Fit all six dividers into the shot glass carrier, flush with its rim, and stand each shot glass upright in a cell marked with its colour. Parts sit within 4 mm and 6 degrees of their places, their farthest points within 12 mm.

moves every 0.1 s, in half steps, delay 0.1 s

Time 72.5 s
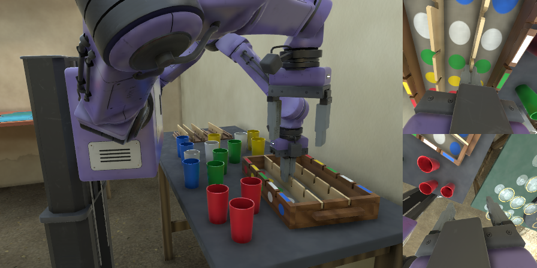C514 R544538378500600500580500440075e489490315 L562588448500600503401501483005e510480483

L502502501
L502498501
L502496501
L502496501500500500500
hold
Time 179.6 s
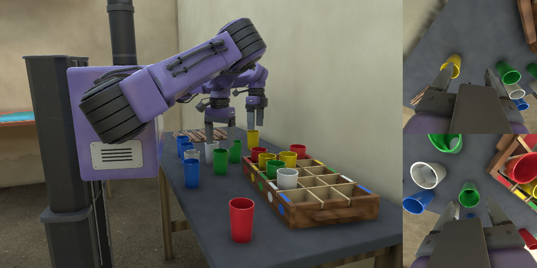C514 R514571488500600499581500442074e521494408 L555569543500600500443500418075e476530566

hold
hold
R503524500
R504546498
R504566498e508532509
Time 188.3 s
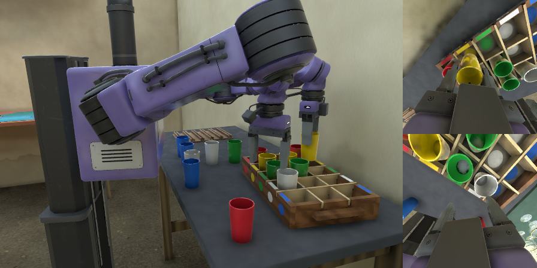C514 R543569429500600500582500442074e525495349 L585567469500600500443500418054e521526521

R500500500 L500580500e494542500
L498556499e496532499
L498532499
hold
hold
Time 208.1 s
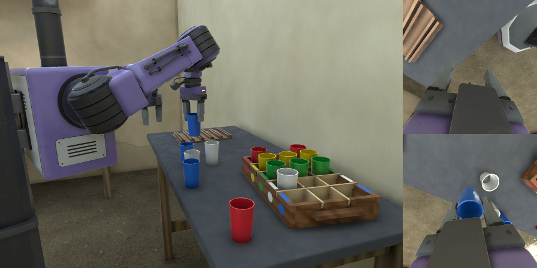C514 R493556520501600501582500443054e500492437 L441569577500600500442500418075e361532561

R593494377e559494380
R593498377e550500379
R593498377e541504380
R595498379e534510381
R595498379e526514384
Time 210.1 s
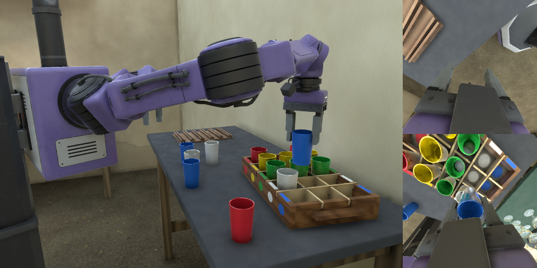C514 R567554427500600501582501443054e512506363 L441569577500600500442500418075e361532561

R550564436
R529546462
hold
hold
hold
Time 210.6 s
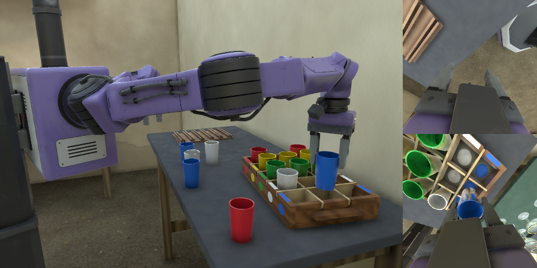C514 R576565414500600500582500443054e512510361 L441569577500600500442500418075e361532561

hold
R500520500
R500542500
R500568500
R500582500
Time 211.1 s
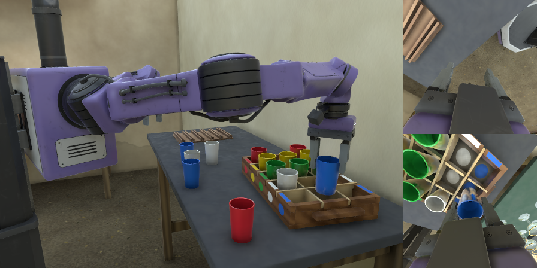C514 R576568414500600500582500443054e512511360 L441569577500600500442500418075e361532561

R500574500
R500556500
R500532500
hold
hold
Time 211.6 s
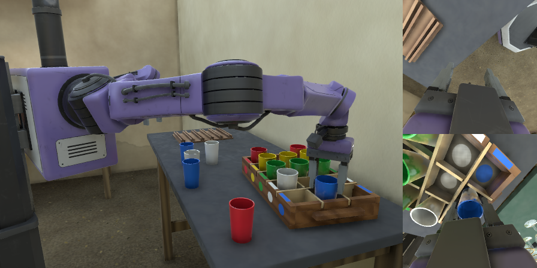C514 R577580414500600500582500443054e513513361 L441569577500600500442500418075e361532561

R499504498
hold
hold
R500504500500500500521
hold
hold
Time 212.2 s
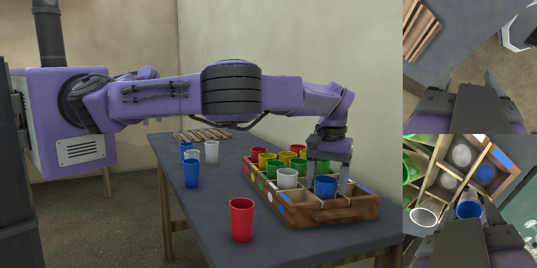C514 R576581414500600500582499443074e513513361 L441569577500600500442500418075e361532561

hold
R499494498
R499476498
R498450501
R494416505
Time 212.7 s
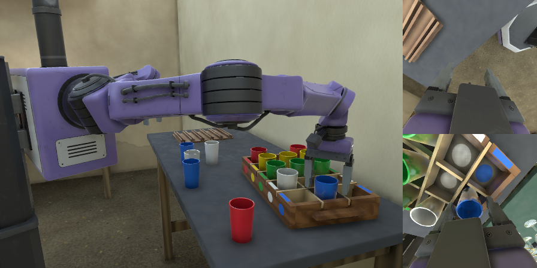C514 R576579414500600500582500443075e513513361 L441569577500600500442500418075e361532561

R481394511
R448406528e490490483
R417436546e486496478
R394472558
R381496565
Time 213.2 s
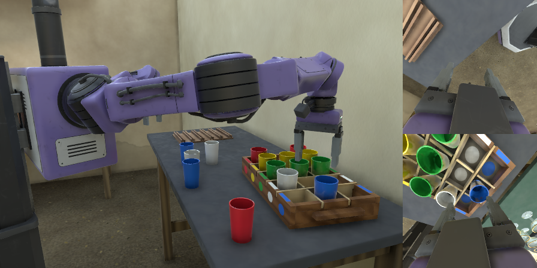C514 R568563419501600500582499443075e511511358 L441569577500600500442500418075e361532561

R374510568
R370516570500500503500
R369518571
R369516571
R369518571e510490517
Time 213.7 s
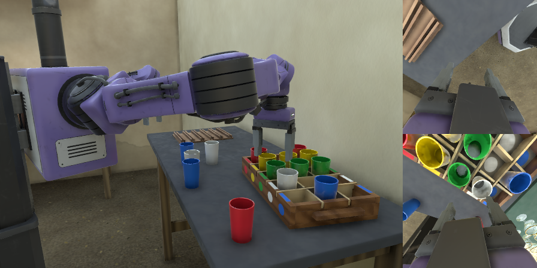C514 R544565432501600500582499443075e509510356 L441569577500600500442500418075e361532561

R370518570
R370518570
R369518571
R369518571
R369518571e524468577
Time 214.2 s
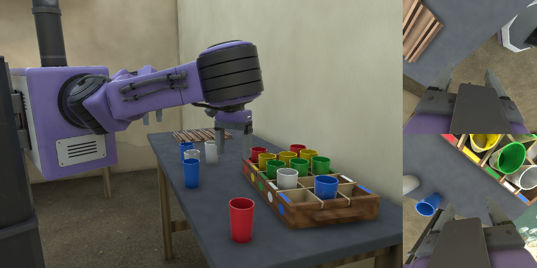C514 R519568446501600499582499443075e512506362 L441569577500600500442500418075e361532561

R370518570
R374518568
R388516560
R409512549
R441508531
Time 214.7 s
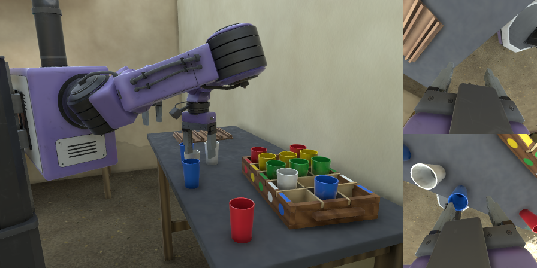C514 R496571459501600499582499443075e516499379 L441569577500600500442500418075e361532561

R467506516
hold
hold
hold
hold
R498522501e507516502
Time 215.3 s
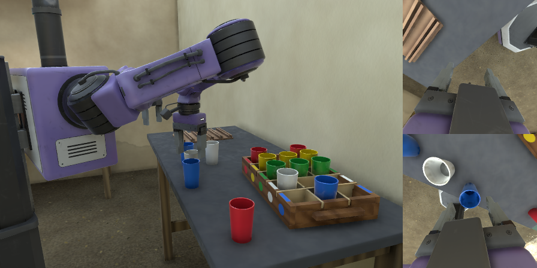C514 R490572462500600500582500443075e516496385 L441569577500600500442500418075e361532561

R500546500
R500566500
R500568500
R500552500
hold
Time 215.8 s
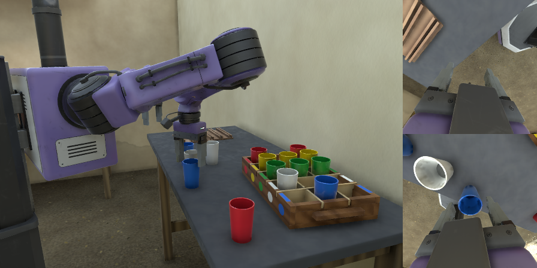C514 R490580463500600500582500443075e518500387 L441569577500600500442500418075e361532561

hold
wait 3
R499500498500500500476
hold
hold
R500500500
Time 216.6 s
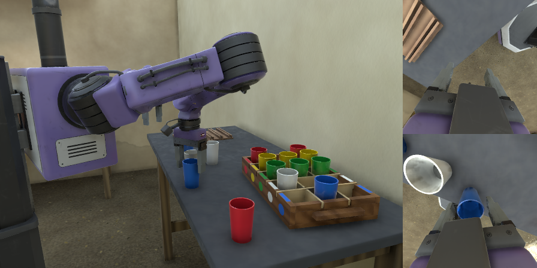C514 R490583462500600500582500443075e518501388 L441569577500600500442500418075e361532561

hold
hold
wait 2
R503488498
R508464494e496492478
R526444481e493494450
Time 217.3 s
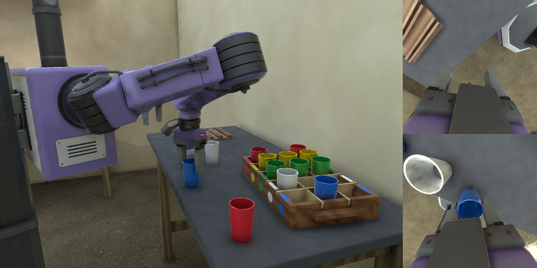C514 R490583462500600500582500443054e518501388 L441569577500600500442500418075e361532561

R553432461
R581432441
R600440427
R609446418500500500500
R613452414
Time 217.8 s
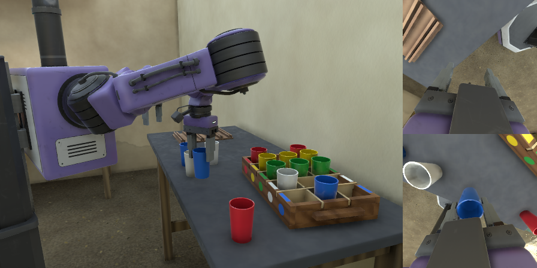C514 R501572455500600500582500443054e515502373 L441569577500600500442500418075e361532561

R615454413
R615454413
R615454413
R615454413
R617458412
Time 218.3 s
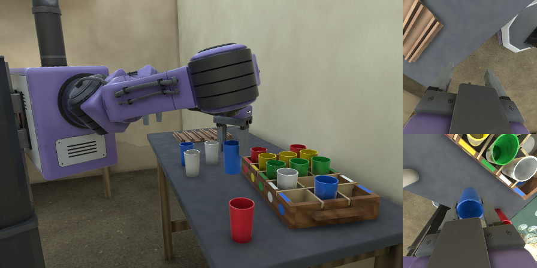C514 R523562438499600501582501443054e508508355 L441569577500600500442500418075e361532561

R618464411
R618474411
R620484410
R610494417
R596500427
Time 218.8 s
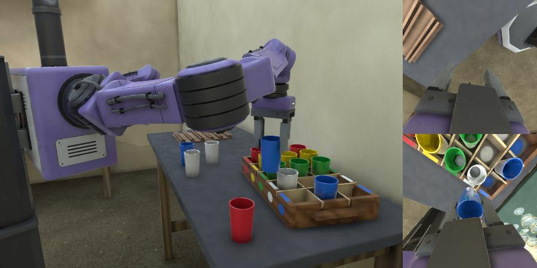C514 R546556421499600501582501443054e505513349 L441569577500600500442500418075e361532561

R570502446
R542502469
R519500486
hold
hold
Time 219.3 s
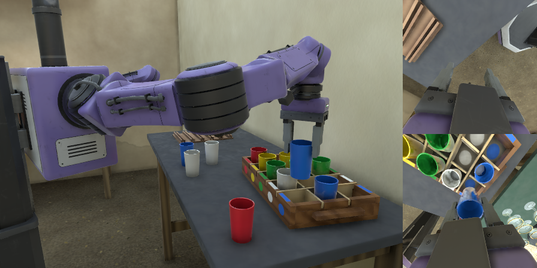C514 R559556411500600500582501443054e505513349 L441569577500600500442500418075e361532561

hold
R500518500
R500540500
R499574498
R499596498
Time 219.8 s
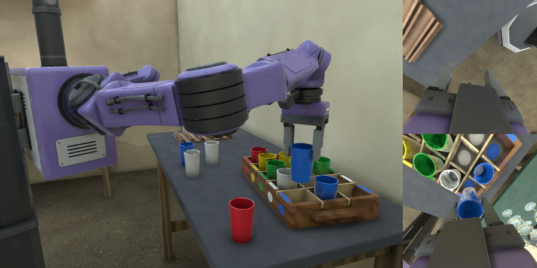C514 R559559411500600500582500443054e505514349 L441569577500600500442500418075e361532561

R499606498
R500602500
R500580500
R500556500
R500530500
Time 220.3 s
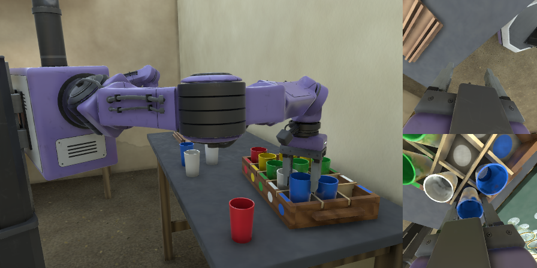C514 R559578411500600500582500443054e504517348 L441569577500600500442500418075e361532561

hold
hold
hold
hold
R500502500500500500521
hold
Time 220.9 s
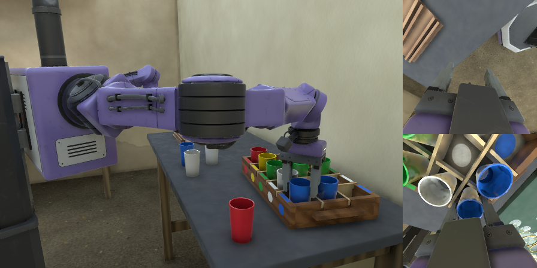C514 R559581411500600500582500443054e504517348 L441569577500600500442500418075e361532561

hold
hold
R500486500
R500462500
R496428498
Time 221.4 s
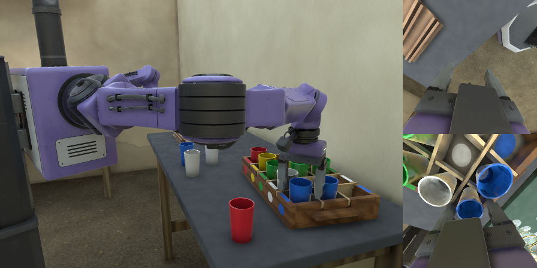C514 R559580411500600500582500443075e504517348 L441569577500600500442500418075e361532561

R487396492
R461398481
R428430463
R398474446e434574437
R380508434e411590429
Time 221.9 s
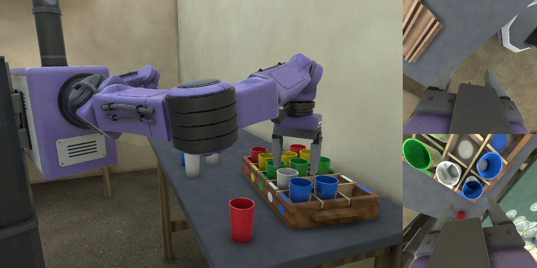C514 R553564408500600500582500443075e501519344 L441569577500600500442500418075e361532561

R372528430
R369536430
R378536435
R394532444
R423524460
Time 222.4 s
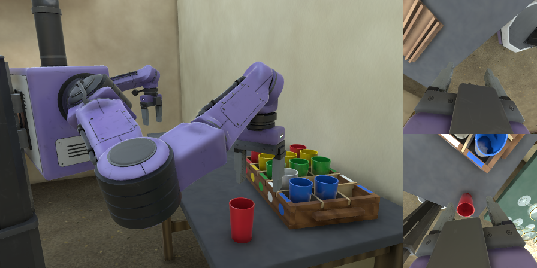C514 R529569395501600501582500443075e482537332 L441569577500600500442500418075e361532561

R452514475
hold
hold
hold
hold
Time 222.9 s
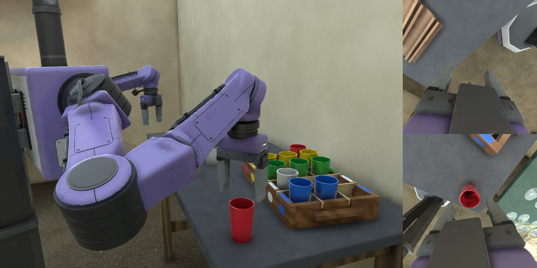C514 R521571391500600500582500443075e471542328 L441569577500600500442500418075e361532561

R500524500
R498548501
R498566501e480540507
R498570501e477544509
R500552500
hold
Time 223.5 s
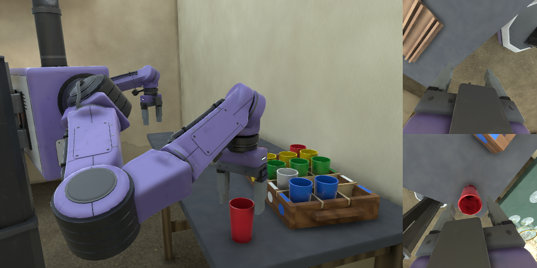C514 R521580391500600500582500443075e468546329 L441569577500600500442500418075e361532561

hold
hold
hold
hold
R500500500500500500476
hold
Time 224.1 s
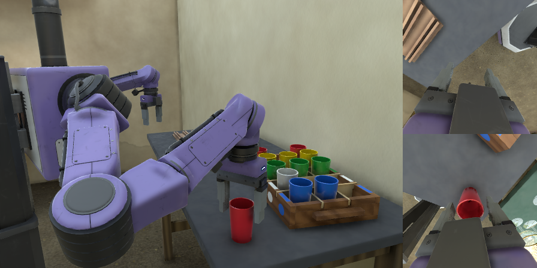C514 R521584391500600500582500443075e467549330 L441569577500600500442500418075e361532561

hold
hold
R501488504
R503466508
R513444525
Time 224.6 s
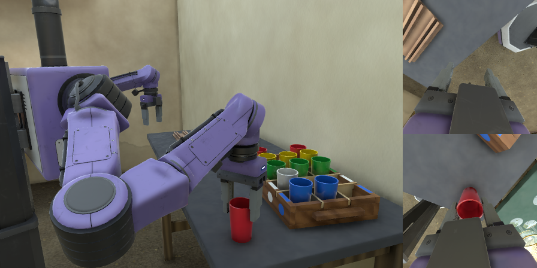C514 R521583391500600500582500443054e467548330 L441569577500600500442500418075e361532561

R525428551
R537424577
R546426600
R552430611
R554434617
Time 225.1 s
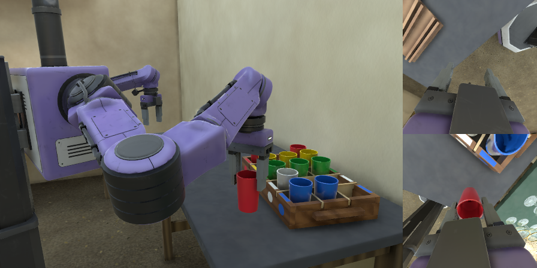C514 R527569403500600500582500443055e483536332 L441569577500600500442500418075e361532561

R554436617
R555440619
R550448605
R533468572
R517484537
